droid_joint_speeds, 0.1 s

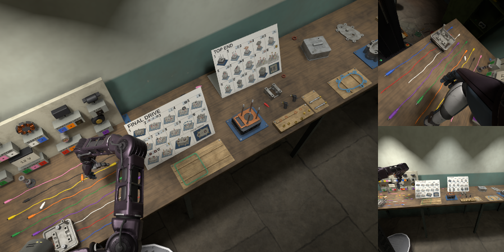R joints 98 33 -123 89 -70 56 134, 485 -138 205, -3 -44 -90, -6 90 -44, 76, tips 12 -5 104, 18 83 105, 3 84 105, -11 84 102, -23 82 89. Torso joints 794. Base. Camera -117 -334 1407, 44 -19 -88, -49 -87 -5

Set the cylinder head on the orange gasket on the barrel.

[-0.08, -0.37, 0.01, 0.25, -0.17, -0.25, 0.57, 0.06, 0.000, 0.000, 0.000, 0.000, 0.000, 0.000, 0.000, 0.000, 0.000, 0.000, 0.000, 0.000, 0.000, 0.000, 0.000, 0.000, 0.000, 0.000, 0.00]
